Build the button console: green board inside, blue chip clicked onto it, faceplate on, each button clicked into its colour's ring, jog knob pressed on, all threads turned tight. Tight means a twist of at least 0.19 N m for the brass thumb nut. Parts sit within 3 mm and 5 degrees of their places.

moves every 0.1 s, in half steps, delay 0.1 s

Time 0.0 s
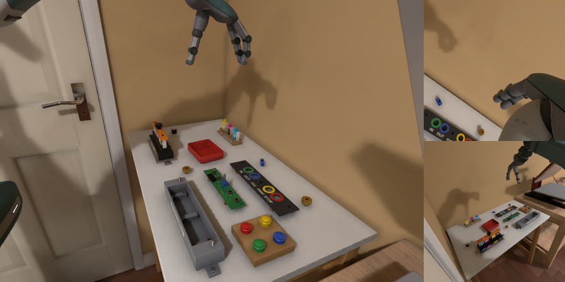C526 R504511385500600500596500527096t515488623i524605624m506606625e400498353

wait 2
Ri501500500
Ri502500500m501500500
Rm502500500
Rm502500500
hold
Ri501500500
hold
Rt500501500i501499500m500499500
R492508514500498500500t500511501i500485501m500488500
R481522536500492500500t500512501i500485501
R466536559500488500500t500515501i500487500m500488500
R457548576500484500500t500513500i500489500m500488500
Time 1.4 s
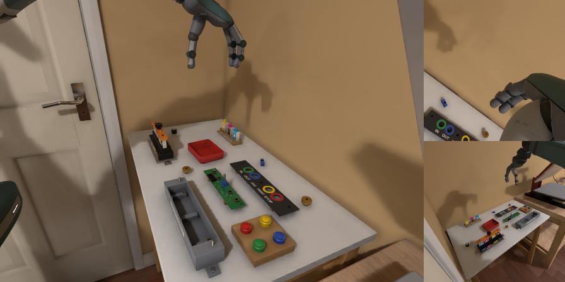C526 R501514390500600499595500530081t515498624i524592625m506596625e397496354

R451552586500482500500t500513500i500488500m500488500
R448554589500482500500t500513500i500488500m500488500
R448554592500482500500t500512500i500488500m500488500
R448554592500480500500t500510500i500488500m500488500
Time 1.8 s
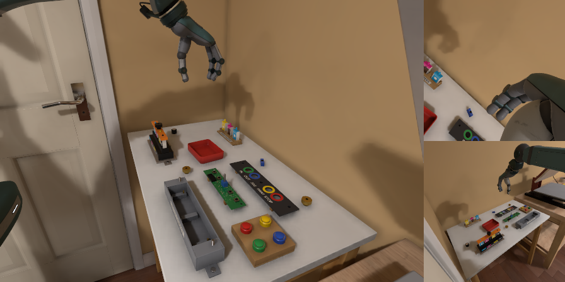C526 R492525407500600499591500542052t515513624i524578625m506582625e389492356

R448554592500480500500t500509500i500490500m500488500
R448556592500482500500t500509500i500495500m500493500
R448556592501482502500t500503500i500497500m500495500
R448554592501482502500t500503500m500496500
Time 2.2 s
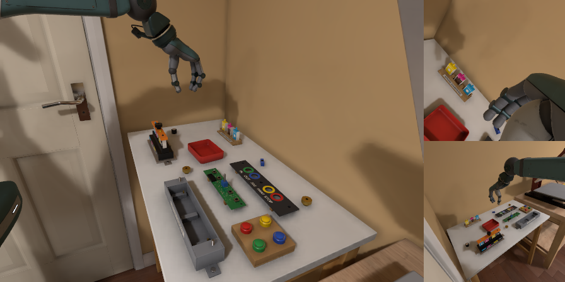C526 R481536425500600499584500554029t515524625i524568625m506570625e384491359

R447554590502482499500t500503499i500497499m500497499
R447554590502482499500t501513497i499493498m500493498
R447554590500482500500t500505499i500498499m500498499
R448556592500482500500t501509498i499496500m500495499
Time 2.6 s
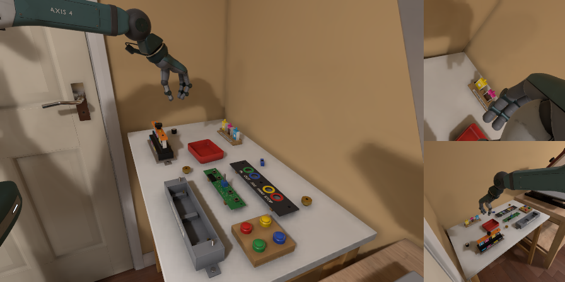C526 R471548443500600500576500565017t516531623i523563624m506564624e383492364

R448554589500482500500t499494501i500504501m500503501
R451552586500484500500
R455544577500486500500t499493502
R462538564502488499500t500497501
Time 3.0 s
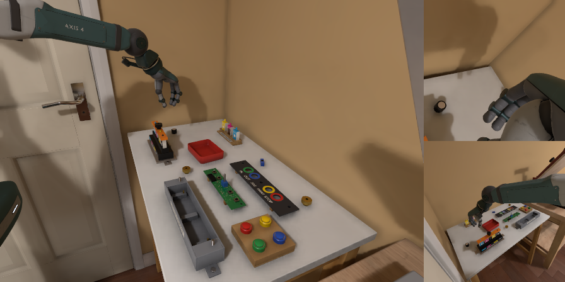C526 R461559461500600499568501574022t515529624i523565625m506565625e384495372

R473524542
R488510520
R496502505500500500500
hold
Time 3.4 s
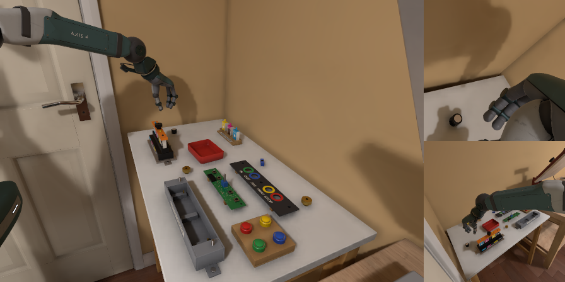C526 R457563468500600500564500576024t515527624i523566625m506566625e384497376

hold
R500498500500500500500
B499500498
B491500488
B477501471
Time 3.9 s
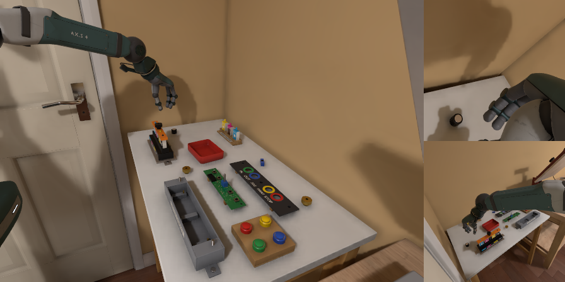C526 R456563468500600500564500577024t515527624i523566625m506566625e384497376

R498498496 B463502453
R498496496 B454502441
B450503438
R500500500 B453503440
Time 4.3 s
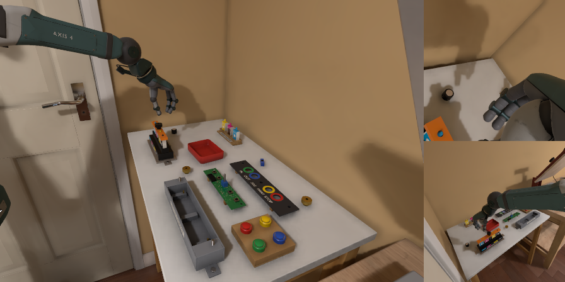C526 R458563450500600500573500568024t515527624i523566625m506566625e376497368

B461502450
B475501468
B491500486
R503502501 B509500487
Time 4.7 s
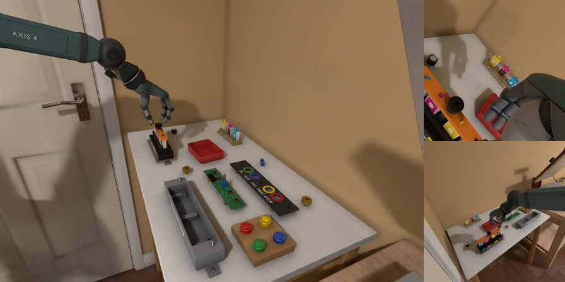C526 R457563428500600500582500557024t515527624i523566625m506566625e364497359

B526500473
B542499452
R505502497 B552497438
B556497434
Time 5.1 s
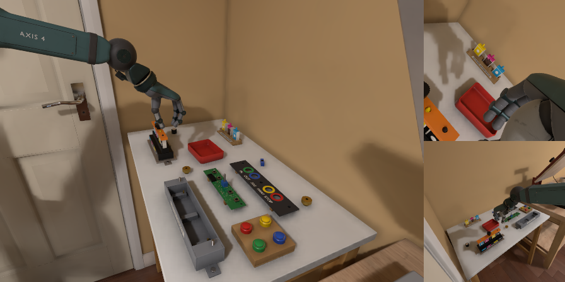C526 R472563418501600500586500551024t515527624i523566625m506566625e374497355

B553497439
B544498451
B529499467
B512500487
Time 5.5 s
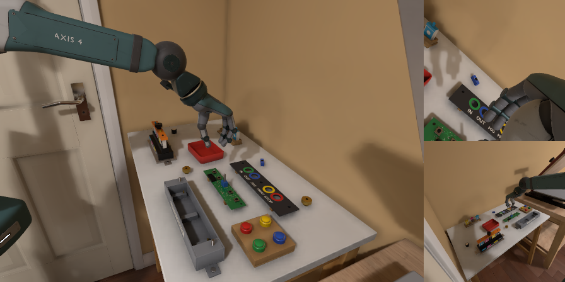C526 R507563387500600500593500536024t515527624i523566625m506566625e399497342

R494496506
hold
hold
R503502496
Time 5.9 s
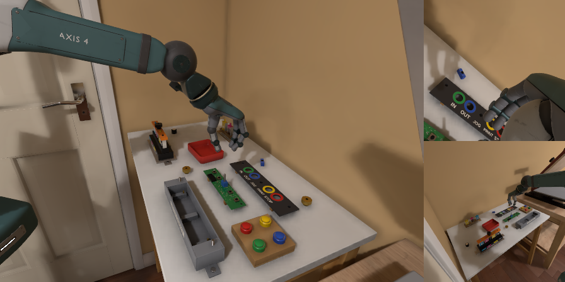C526 R510563383500600500594500533024t515527624i523566625m506566625e402497340

hold
hold
hold
R500518500
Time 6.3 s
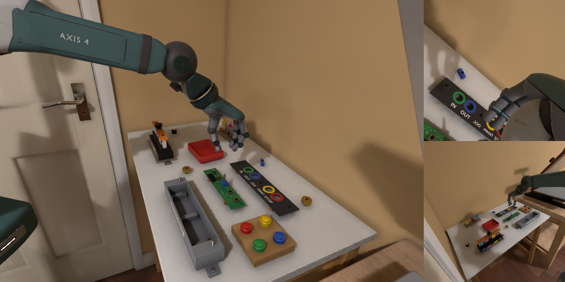C526 R510563383500600500594500534024t515527624i523566625m506566625e402497340

R499536503
R498554505
R498564505
R497580504
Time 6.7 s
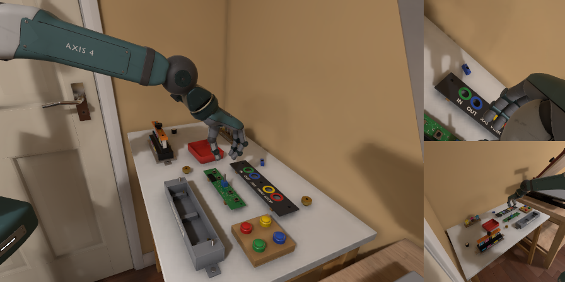C526 R510571384500600500594500534024t515527624i523566625m506566625e403498341

R499588503500498500500
R499576503
R500556500500500500500
R499530498
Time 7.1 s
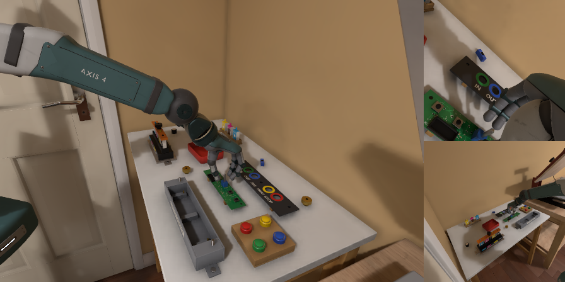C526 R510587384500600500594500534024t515527624i523566625m506566625e407501343

hold
hold
R500498500
Rt500505500i500496500m500496500
hold
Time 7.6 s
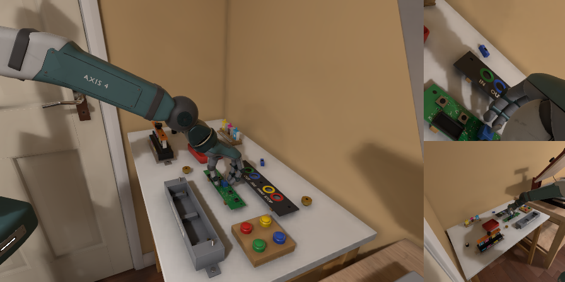C526 R510589384500600500594500534024t515527624i523566625m506566625e408502343

Rt500505500m500496500
Rt500504500i500496500m500495500
Rt500504500i500496500
Rt500504500i500496500m500495500
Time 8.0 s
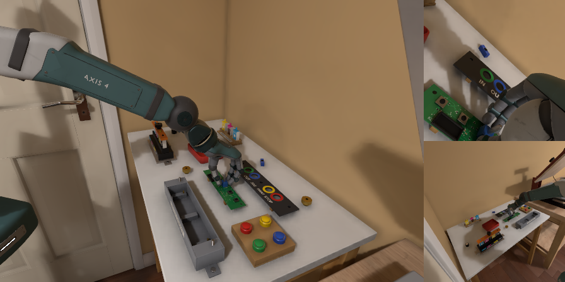C526 R510589384500600500594500534013t515533624i523561625m506561625e408502343

Rt500499500i500496500m500501500
Rt500502499i500499500m500499499
Rt500507498i500499499m500497498
Rt501512497i499498499m500495498
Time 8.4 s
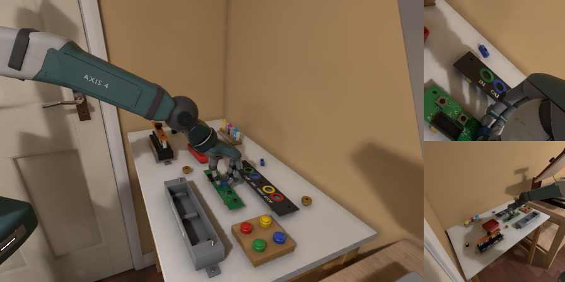C526 R510589384500600500594500534012t515532625i524559626m506560625e408502343

R500498500t501510497
R499486498502500495500i499496499
R499472498504500486500
R496460497507500483500i500495498
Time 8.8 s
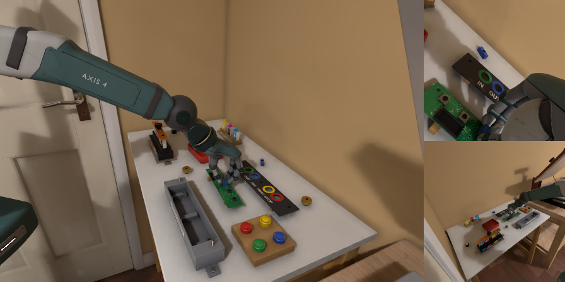C526 R510587384504600501594496534010t516535624i523560625m506560625e406500342

R496456500507500480500t500508498
R497460499507500483500
R497468499506500485500
R499480498
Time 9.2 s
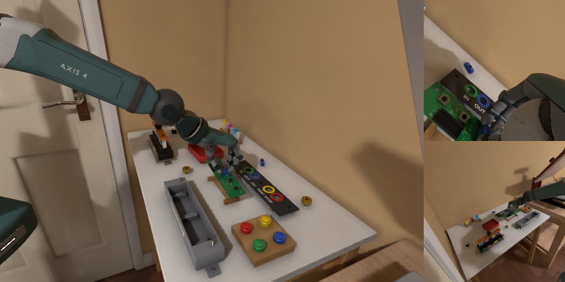C526 R510579384515599505593484534010t516534624i524559625m506559625e401497341

hold
R500500500500500500500
hold
B500500499
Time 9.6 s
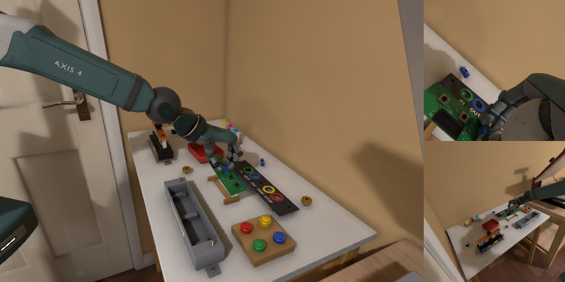C526 R510578384518598506592481533010t516534624i524559625m506559625e399496340

B501500489
B503500471
R501500497 B504500452
R502500495 B505500443
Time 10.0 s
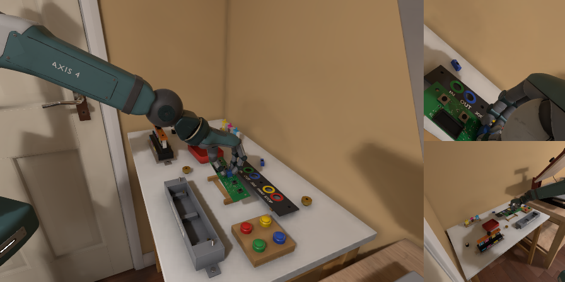C526 R513578375518598505594481529010t516534624i524559625m506559625e400496338

B505500446
B504500459
B503500478
R499498503 B508500495
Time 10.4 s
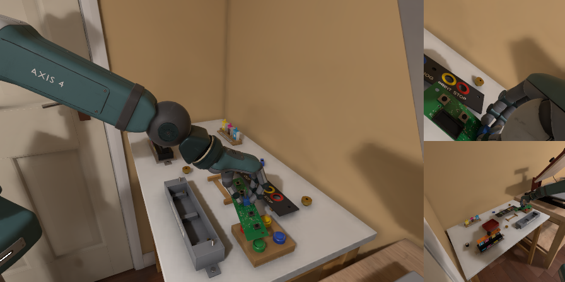C526 R520578350518598503597481515010t516534624i524559625m506559625e403496329

R499498503 B520500504
R503502501 B536500506
R504504498500500500500 B549500505
B556500505
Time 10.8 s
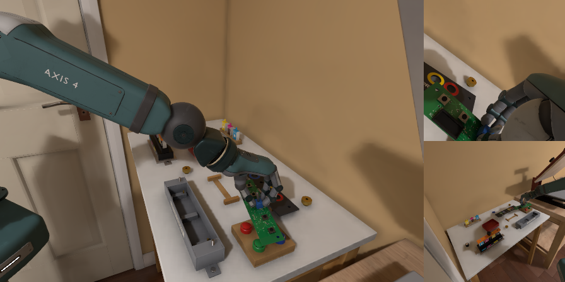C526 R528578348519598503597481516010t516534624i524559625m506559625e409496326

B554500506
B546500505
B532500504
B515500502
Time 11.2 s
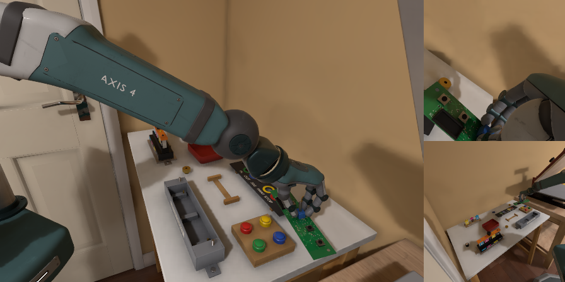C526 R547578342518598503597481518010t516534624i524559625m506559625e429496317

hold
hold
hold
hold
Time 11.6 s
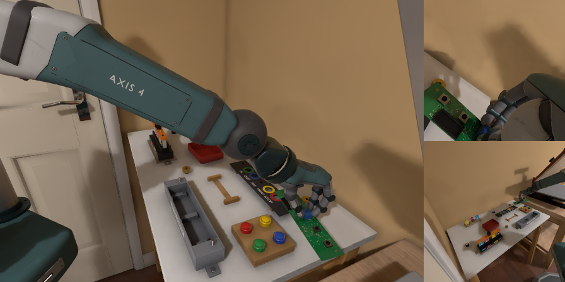C526 R549578342519598503597481518010t516534624i524559625m506559625e433496316

hold
hold
R472500506500498500500
R439500513500496500500
R408496520500492500500
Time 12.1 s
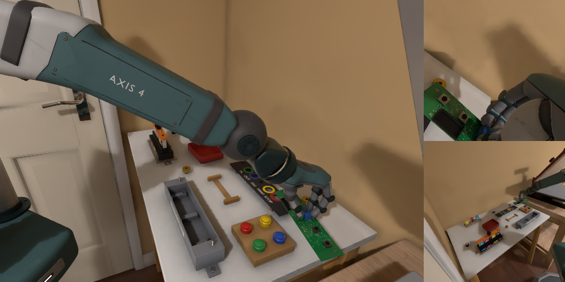C526 R547578342518598504596481519010t516534624i524559625m506559625e431495316

R393498526500490500500
R385500528500490500500
R384500529501490502500
R384498529501488502500
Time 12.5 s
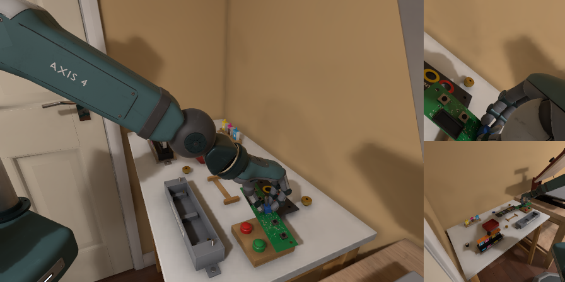C526 R526578347519598505595480524010t516534624i524559625m506559625e416488315

R385498528499486503500
R392500527499486503500
R401500527501486502500
R417500522501488502500
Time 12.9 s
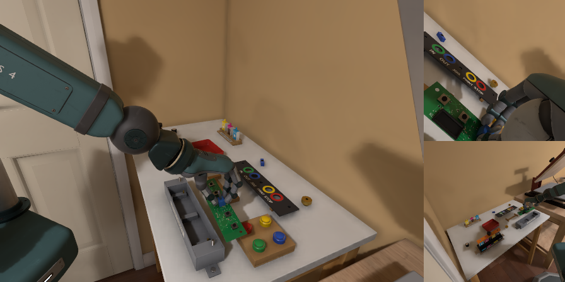C526 R503578352519598506593481533010t516534624i524559625m506559625e398484311

R434498517501490502500
R463500511
hold
hold
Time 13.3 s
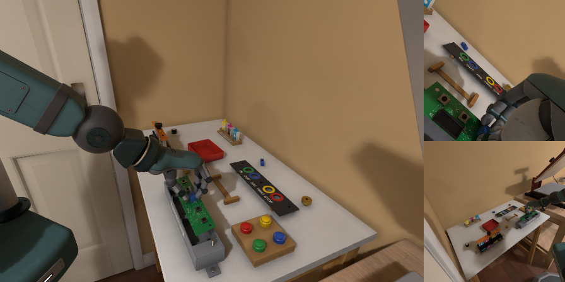C526 R490578355518598507590481538010t516534624i524559625m506559625e388484307

hold
R496510502
R496524500
R497542499
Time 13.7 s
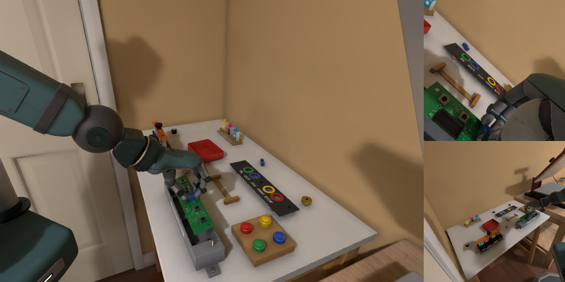C526 R489578355517598508590481539010t516534624i524559625m506559625e388484307

R499550498
R499536498
hold
hold
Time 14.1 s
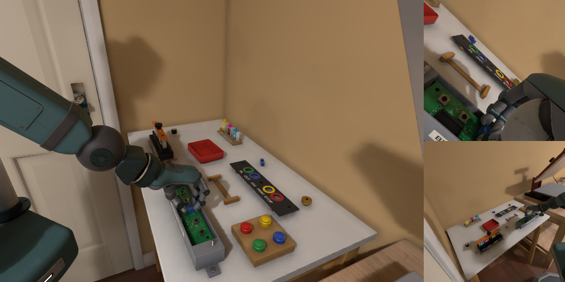C526 R489587355517598508590481539010t516534624i524559625m506559625e393484310

R500500500
Rt500507498i499497499m500497499
Rt500502500i500499500m500499500
Rt500499500i500501500m500501500
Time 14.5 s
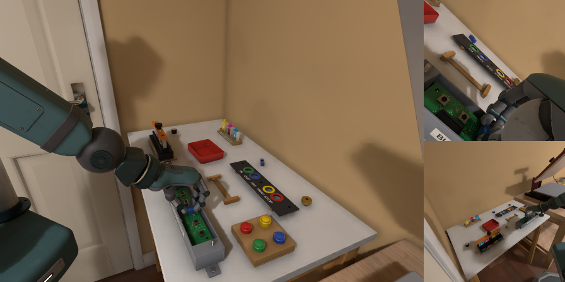C526 R489587355517598508590481539010t516534624i524559625m506559625e394484310

Rt500498500i500502500m500502500
hold
hold
R500496500i500499500
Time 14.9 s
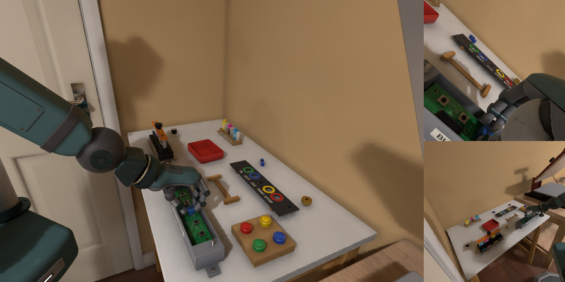C526 R489587355517598508590481539014t515532625i524561625m506561625e394484310

R500482500i500499500
R500466500i500500501
R500454500i500501500
R500452500i500501500
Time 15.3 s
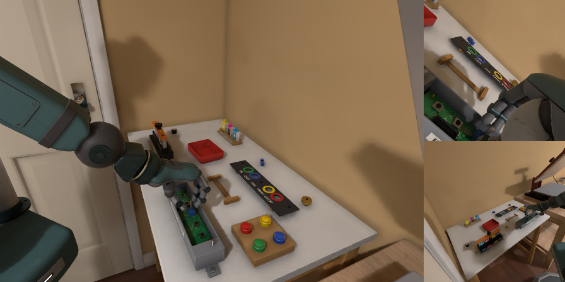C526 R489584355518598508590481539014t515532624i524561625m506561625e391484309

R500468500
hold
R500500500
R500500500
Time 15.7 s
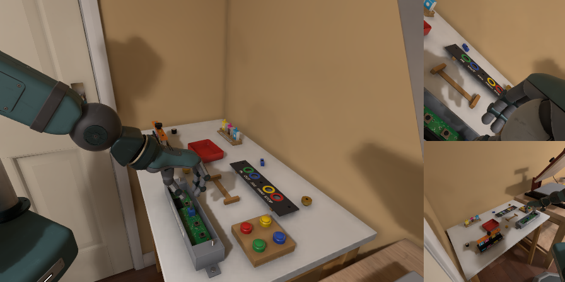C526 R489577355517598508590481539014t515532624i524562625m506561625e387484307

Rt500494500i500506500m500506500
R499496498t500486500i500514500m500514500
R504494503500498500500
R521492523498496501500
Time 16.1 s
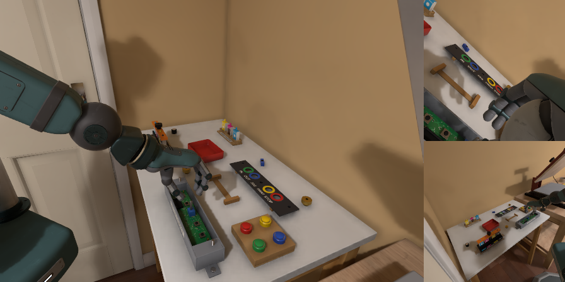C526 R489577355517598508590481539031t515524625i524570625m506570625e387484307

R541492546499492503500
R560496568499492503500
R568498579499490503500
R574500585497490504500
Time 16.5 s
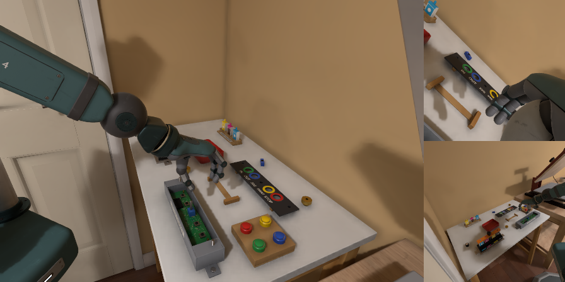C526 R498575365515599507589483543042t515519624i524575625m506575625e395484311

R574500587497490504500
R574500587499492503500
R573500588499492503500
R573500588499494503500
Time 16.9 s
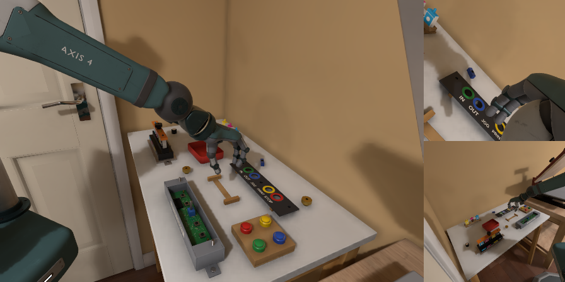C526 R513575382512599506586487549042t515518624i524575625m506575625e413488321

R573500588499494503500
R574500587499494503500
R574500587499494503500
R574500585499494503500
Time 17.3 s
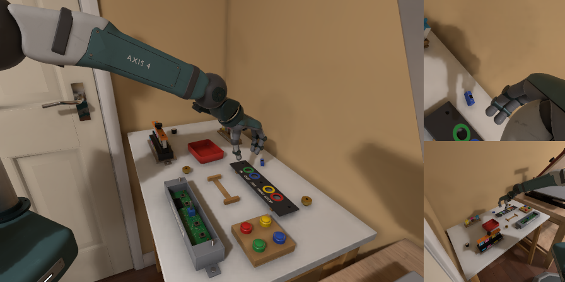C526 R528575400508600505584490553042t515518624i524575625m506575625e429497333

R568500579499496503500
R557506567499496503500
R544512551
R524516528
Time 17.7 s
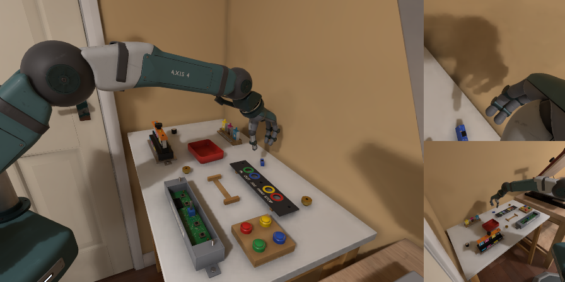C526 R541577415505600503583494556042t515518624i524575625m506575625e443513344

R507516510
hold
hold
hold
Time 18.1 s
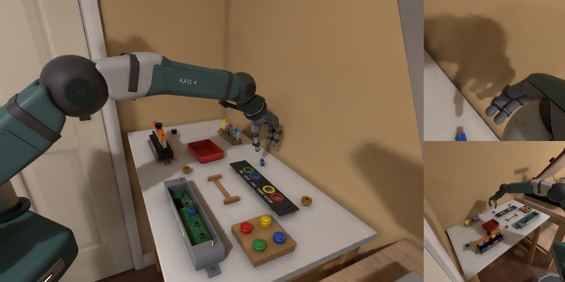C526 R543579418506600504582493556042t515518624i524575625m506575625e446518347

hold
hold
R501500497
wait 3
R500506500i500499500m500499500
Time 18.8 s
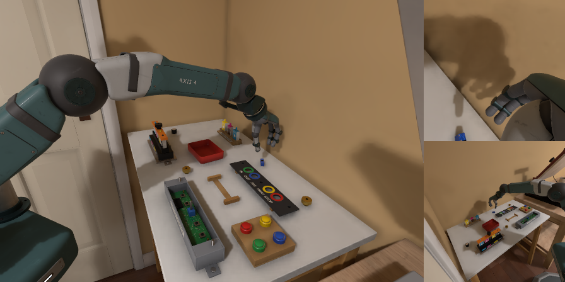C526 R543579418506600504582493556042t515518624i524575625m506575625e446518347

R499514498
R499526498t500501500
R501532497
R502536499
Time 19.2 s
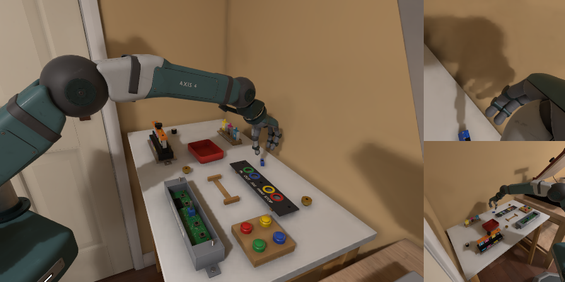C526 R543583417506600504582493556041t515519624i524575625m506575625e446518347

R500536500
R500532500
R499528498
R499522498
